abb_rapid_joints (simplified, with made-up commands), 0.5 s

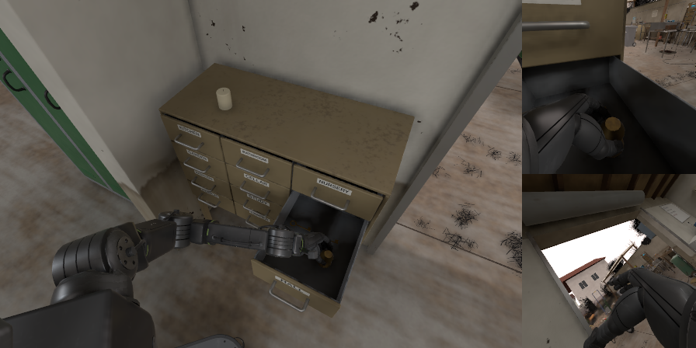R joints 39 16 -5 125 38 -51 81, 540 -106 530, 38 92 11, 86 -39 34, 81, tips 13 -10 103, 18 89 104, 3 90 105, -11 90 102, -24 88 86. L joints 10 37 -25 105 11 -57 93, 547 236 41, 37 -47 -80, -72 -69 8, 30, tips 12 -19 105, 17 -64 105, 3 -59 106, -10 -56 102, -23 -58 92. Torso joints 665. Camera 300 -23 840, 14 61 -78, 96 -28 -4
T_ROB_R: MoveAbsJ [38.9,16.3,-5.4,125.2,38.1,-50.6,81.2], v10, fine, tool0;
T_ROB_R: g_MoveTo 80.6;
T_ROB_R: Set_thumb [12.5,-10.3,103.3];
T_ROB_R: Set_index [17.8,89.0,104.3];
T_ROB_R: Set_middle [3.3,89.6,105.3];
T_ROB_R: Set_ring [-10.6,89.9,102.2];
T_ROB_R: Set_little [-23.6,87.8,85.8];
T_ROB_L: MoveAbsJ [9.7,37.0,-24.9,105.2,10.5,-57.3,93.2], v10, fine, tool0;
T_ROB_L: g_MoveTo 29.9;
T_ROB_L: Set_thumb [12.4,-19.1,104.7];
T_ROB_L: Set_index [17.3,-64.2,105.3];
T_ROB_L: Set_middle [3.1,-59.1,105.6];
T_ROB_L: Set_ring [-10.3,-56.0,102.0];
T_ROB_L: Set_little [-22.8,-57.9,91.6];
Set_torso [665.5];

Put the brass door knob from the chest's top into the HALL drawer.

T_ROB_L: MoveAbsJ [8.9,37.2,-24.7,105.3,10.3,-56.7,93.4], v10, fine, tool0;
T_ROB_L: g_MoveTo 36.9;
T_ROB_L: Set_thumb [12.3,-16.1,105.0];
T_ROB_L: Set_index [17.4,-68.6,105.4];
T_ROB_L: Set_middle [3.1,-63.2,105.8];
T_ROB_L: Set_ring [-10.3,-59.2,102.0];
T_ROB_L: Set_little [-22.7,-61.0,91.6];
